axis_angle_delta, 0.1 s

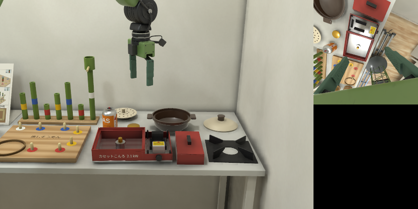R 747 55 319, 0 0 -100, 0 -100 0, 104. Base. Camera 128 -975 668, 52 78 -35, 83 -55 1

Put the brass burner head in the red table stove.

position: 0.0 0.0 0.0; rotation: 0.90 -0.43 -0.02 0.2
base: 3.1 -2.1 5.9
